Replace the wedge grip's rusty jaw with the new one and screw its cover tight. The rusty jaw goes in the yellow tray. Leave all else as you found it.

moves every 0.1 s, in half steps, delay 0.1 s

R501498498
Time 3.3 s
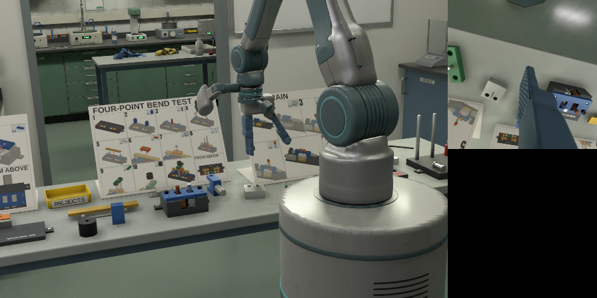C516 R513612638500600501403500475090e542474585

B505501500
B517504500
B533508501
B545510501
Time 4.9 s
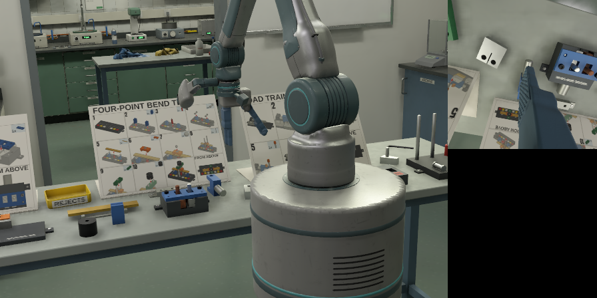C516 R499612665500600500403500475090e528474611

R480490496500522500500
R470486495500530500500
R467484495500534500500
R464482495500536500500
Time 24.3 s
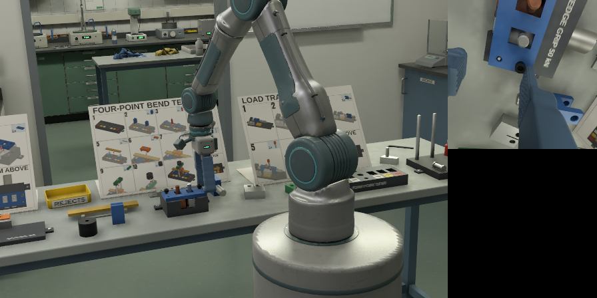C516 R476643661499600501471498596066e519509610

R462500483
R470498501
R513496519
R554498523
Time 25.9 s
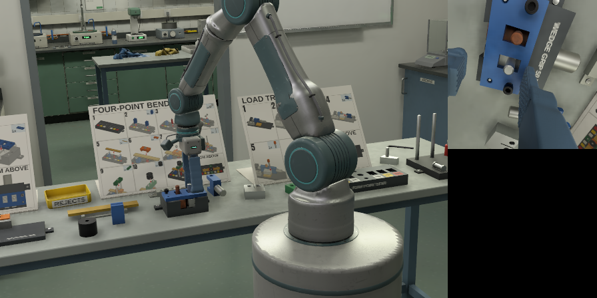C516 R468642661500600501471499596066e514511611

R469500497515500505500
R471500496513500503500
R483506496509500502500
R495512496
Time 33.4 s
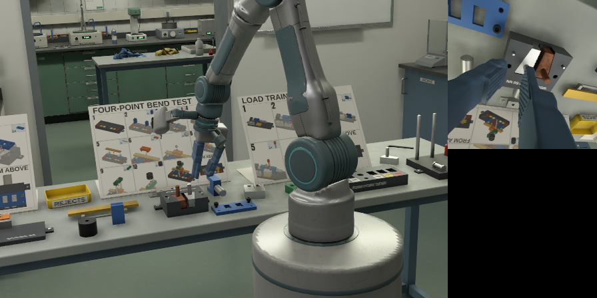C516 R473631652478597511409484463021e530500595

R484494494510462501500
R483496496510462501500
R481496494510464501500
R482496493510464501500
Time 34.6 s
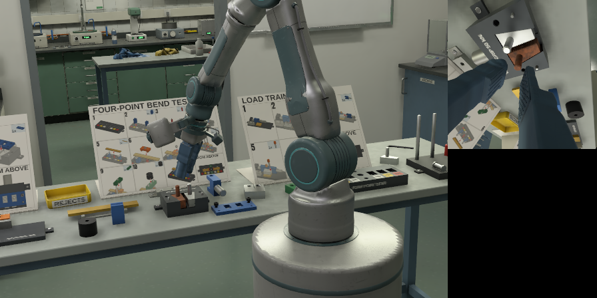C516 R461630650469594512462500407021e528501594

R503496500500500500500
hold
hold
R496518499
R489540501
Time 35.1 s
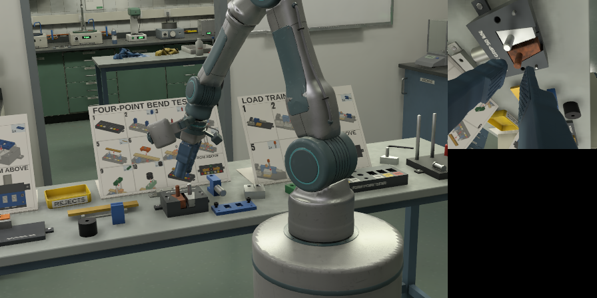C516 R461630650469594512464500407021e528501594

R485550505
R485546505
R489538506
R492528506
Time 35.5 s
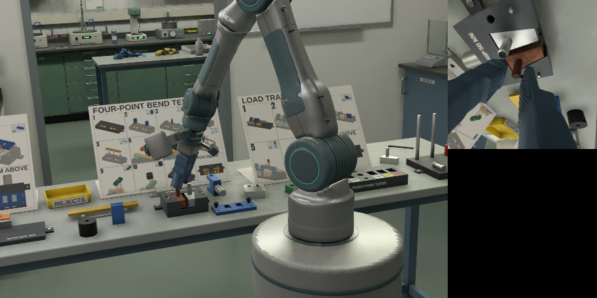C516 R458639651469594512464500407021e521504601

R497514503
hold
hold
R501498498
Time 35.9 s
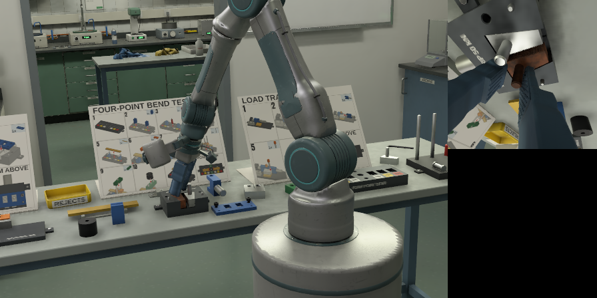C516 R457644652469594512464500407021e518506604

R503498500499500502479
hold
hold
R501498498
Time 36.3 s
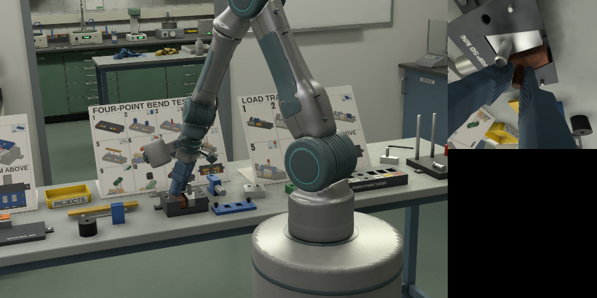C516 R457644652468594512464499407012e518506604

R501494498
R501482498
R501466498
R501446498
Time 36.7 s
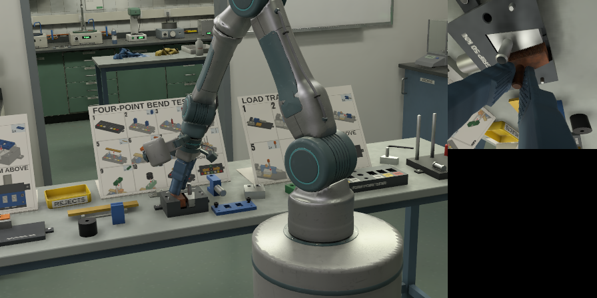C516 R457642652468594512464499407012e518506603

R501432498
R503434500
R503446500
R503468500
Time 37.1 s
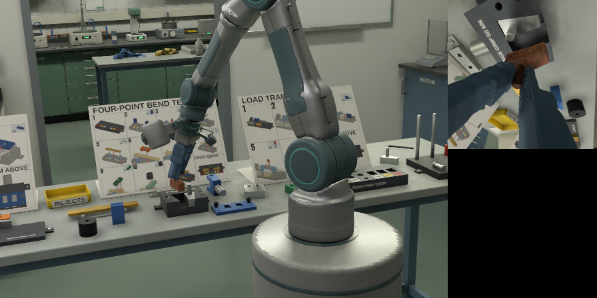C516 R457630652468594512464499407012e525502597

hold
hold
hold
hold
R503496497
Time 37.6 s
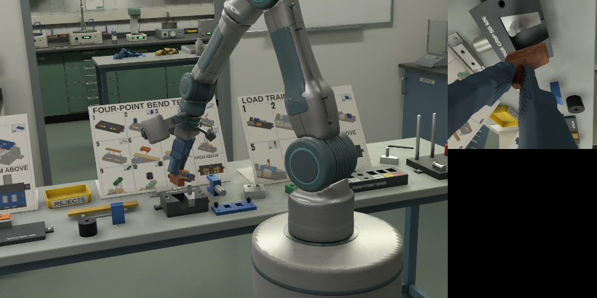C516 R457628652468594512464499407012e526501595

hold
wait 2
R478496507500502500500
R450496518
R424498527501504498500
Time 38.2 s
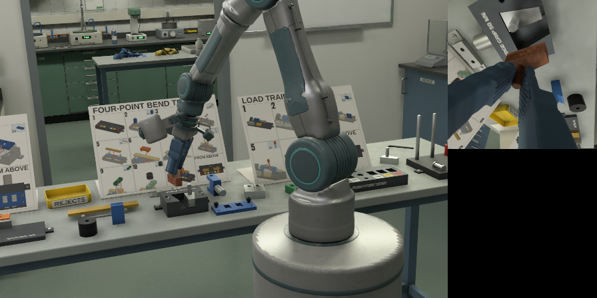C516 R454627653468594512463499407012e525502596

R412496532503506500500
R405494534502506501500
R405494534500506503500
R403496535500506503500
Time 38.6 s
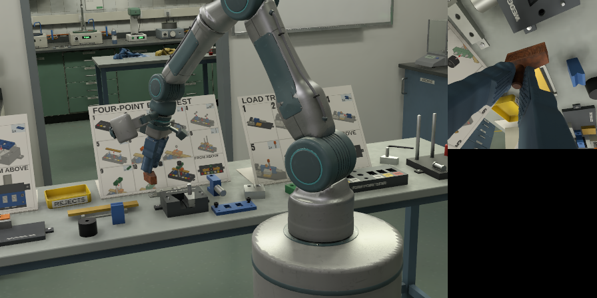C516 R434628660470594514459500409012e514507602

R403496535502506501500
R403494535502506501500
R402494534
R403494535503504503500
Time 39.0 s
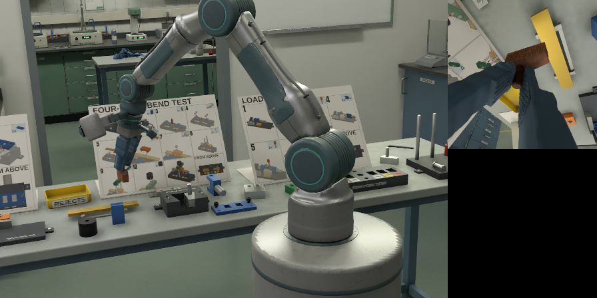C516 R413628667471595515455500411011e500516609

R403494535503506503500
R403494535502506501500
R403494535502506501500
R402496534500506503500
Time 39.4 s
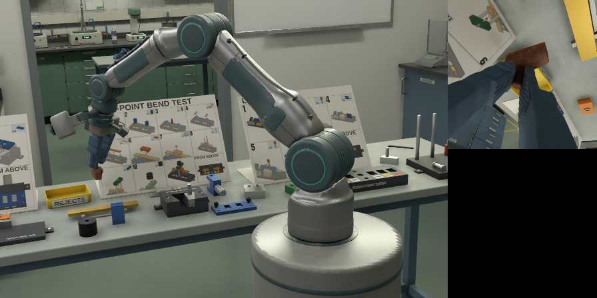C516 R393628675472595516452501412011e487530614

R405498534502506504500
R413512533503504503500
R427526526503504503500
R456536514
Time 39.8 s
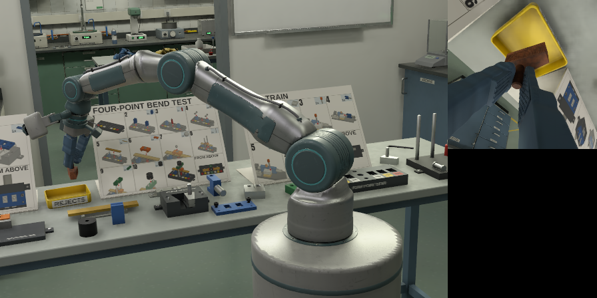C516 R373630682472594518448501414011e473551620

R485534505
R500516500
R504502498
hold
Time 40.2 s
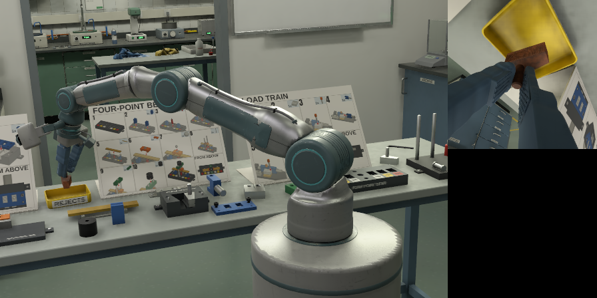C516 R369637684471594519448501415011e468563622

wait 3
R505494497
hold
hold
R504494498
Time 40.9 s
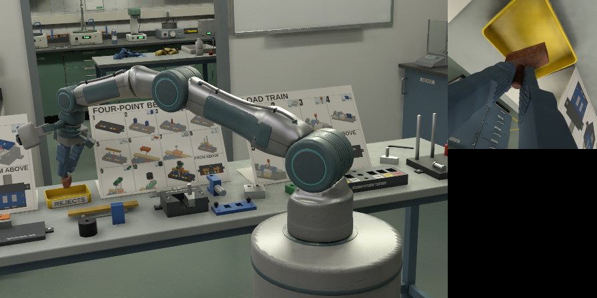C516 R369636684471594519448501415011e468562622

hold
R504498498
R504512493501500498500
R503526487503500497500
R503536487
R504538493
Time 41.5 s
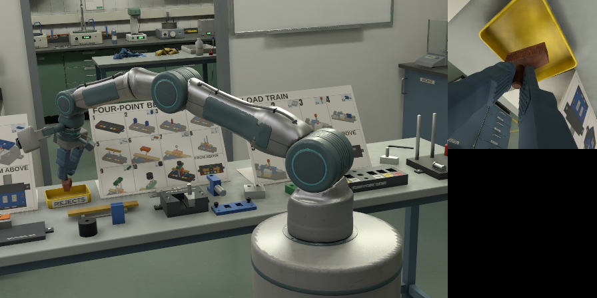C516 R369640683473594520448502415012e467563621

R503530497
R504520498
R504510498
R504504498500500500513
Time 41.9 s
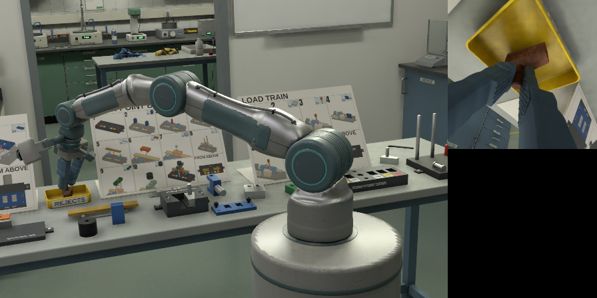C516 R369647682473594520448503415011e467565622

hold
hold
hold
hold
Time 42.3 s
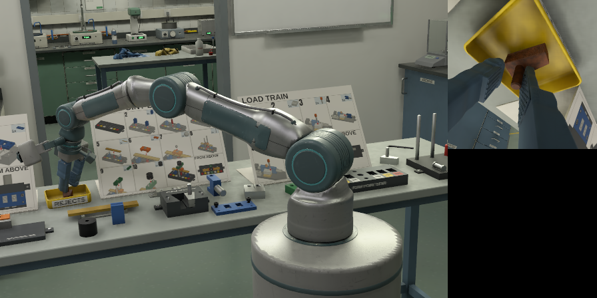C516 R369648682473594520448503415025e466566622

R503496497
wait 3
R503472497
R507448492
R527432484502498501500
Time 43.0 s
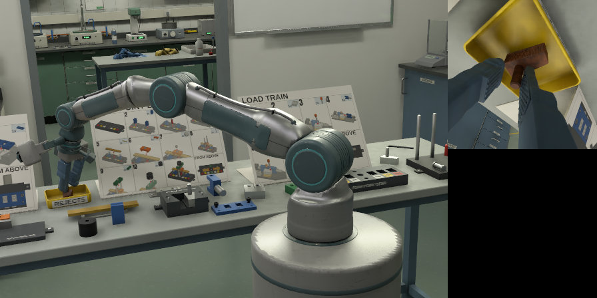C516 R369647682473594520448503415025e467566621

R559440475502498501500
R584450467502498504500
R602466462503498503500
R608476458503496503500
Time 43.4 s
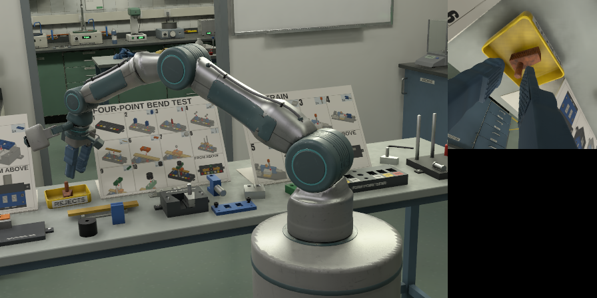C516 R379635678471593521449503414025e475545617

R610480458503496503500
R611480464503498503500
R611480467502498501500
R613482474503496500500
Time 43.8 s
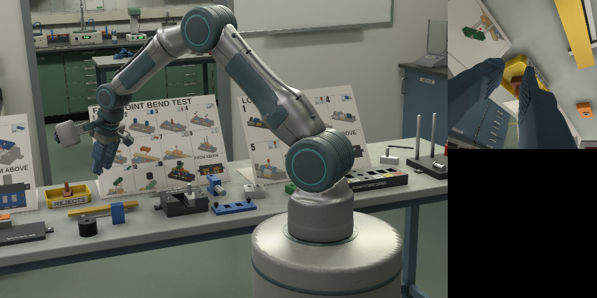C516 R401631670467592523451504413025e492523610

R615486481503496497500
R615488489504496493500
R617490496505496491500
R619492503505496488500
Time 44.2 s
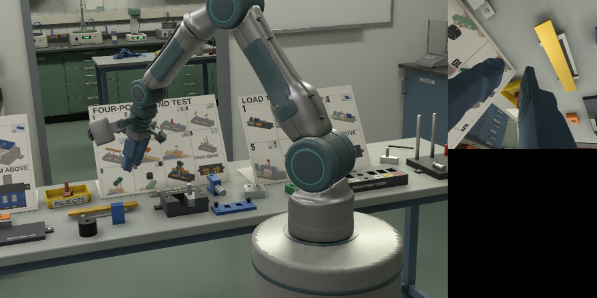C516 R425628665467591524453507412025e507511604

R620494509505496488500
R617496514505496488500
R617496514505498488500
R617496514506498487500
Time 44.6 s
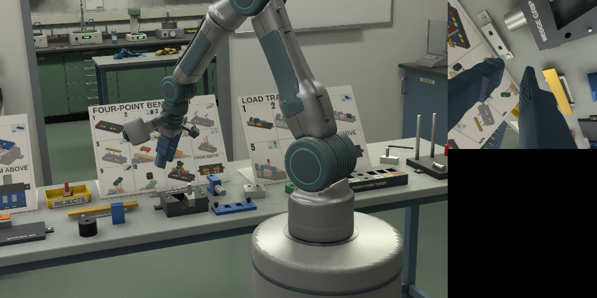C516 R449627667472592527457513411025e520505600

R617496514506496487500
R617496517505496488500
R618494520505496488500
R618494520505496488500
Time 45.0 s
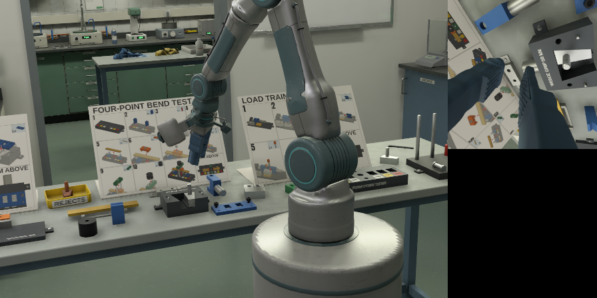C516 R473626670478593530461520410025e530501596

R618496520506496487500
R616496522505498485500
R615496523503498487500
R617496524505496488500
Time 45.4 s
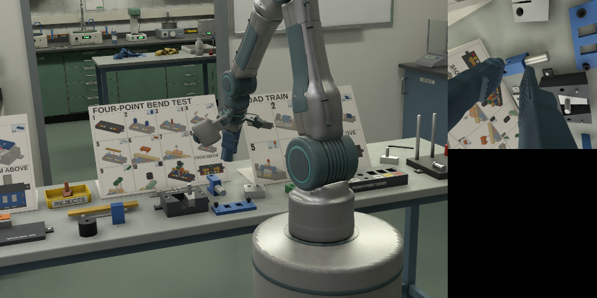C516 R498626674484593534465527410025e539499592

R618496526505496488500
R617498527503496487500
R615498529501494487500
R614498530498492487500
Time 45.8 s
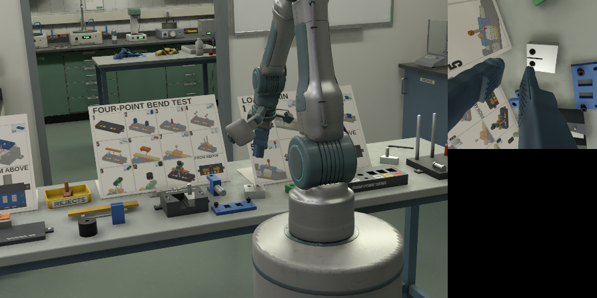C516 R522625679490593536471531410025e545498591

R616498531495492488500
R616498531495492488500
R614498533495492488500
R613498535495492488500
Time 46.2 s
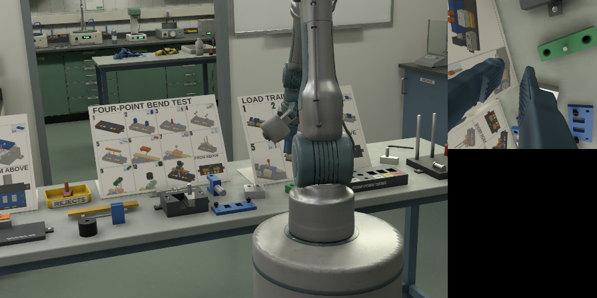C516 R545625685494594533479531407025e550499595

R613500537494492489500
R613500537494492489500
R612500539494492489500
R612500539495492488500
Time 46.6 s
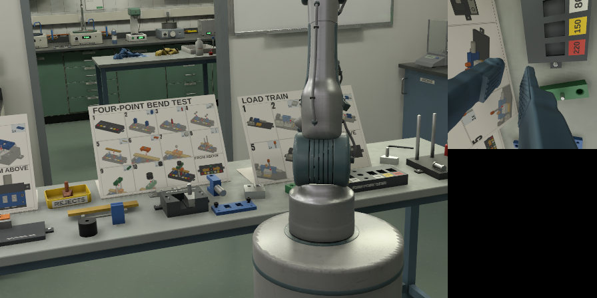C516 R569626693498596528487528405025e556501604

R612500539495492488500
R611498540494492489500
R609498542494492489500
R608500546495490490500
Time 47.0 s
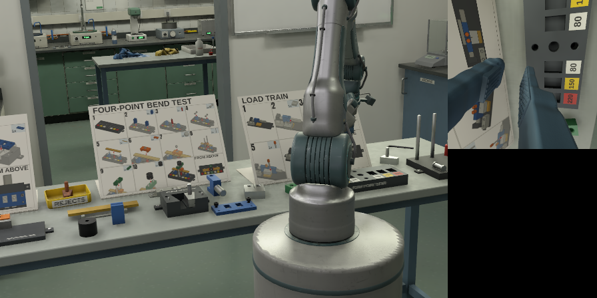C516 R592626701503597524495524403025e564506613

R606502552494490489500
R598502564492490491500
R589504572491490492500
R578506581487490497500
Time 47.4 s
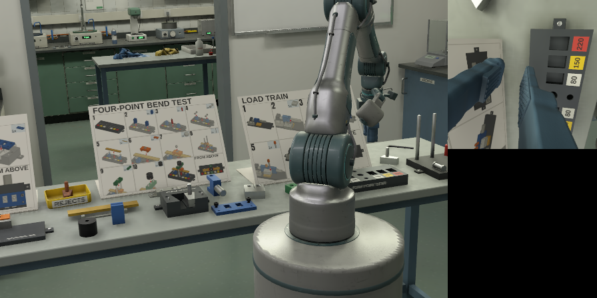C516 R614626712507598519504519402025e575515625

R565506580484490500500
R539504553
R514500517498498499500
hold
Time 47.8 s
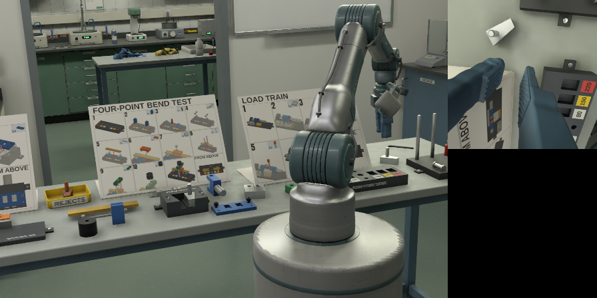C516 R627628727506599509510509401025e584530640

hold
hold
hold
R497498500
